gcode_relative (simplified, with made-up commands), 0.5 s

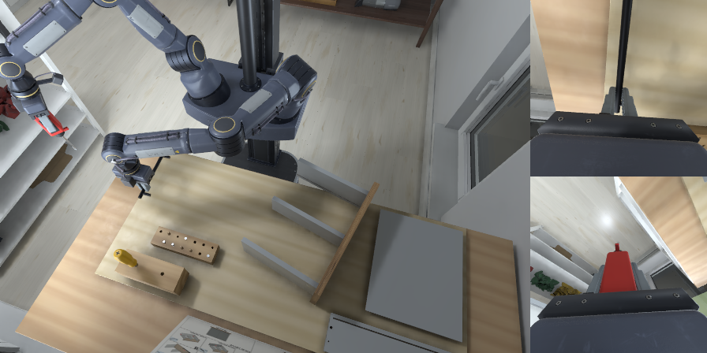R 465 -487 251, 9 -9 -99, 62 78 -1, 42. L 506 -201 63, 1 1 -100, -5 100 1, 11. Base. Camera 854 363 988, -48 -17 -86, -31 95 -2

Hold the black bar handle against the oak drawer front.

T1 G91 G1 X46.5 Y104.8 Z-1.4 A-0.1 B-0.5 C-1.5 S32.0
T2 G91 G1 X2.7 Y74.2 Z41.5 A1.3 B0.2 C19.1 S0.0
